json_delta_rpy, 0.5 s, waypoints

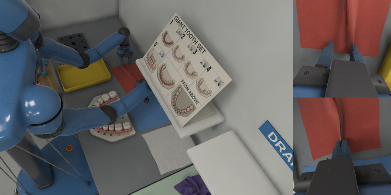R 602 154 20, -1 57 -82, 100 2 0, 4. L 590 362 30, 1 -26 -97, -100 -2 0, 44. Base. Camera 163 -695 1252, 30 50 -81, 92 -38 10

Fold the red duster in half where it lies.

{"right": {"position": {"x": 0.7, "y": -0.7, "z": -2.4}, "rotation": {"roll": -0.2, "pitch": -0.1, "yaw": -0.1}, "grip": 0.06}, "left": {"position": {"x": -11.7, "y": -3.1, "z": -7.0}, "rotation": {"roll": 0.0, "pitch": 0.1, "yaw": 0.0}, "grip": 0.38}, "base": {"forward": 0.1, "left": 0.1, "turn_left": 0.0}}
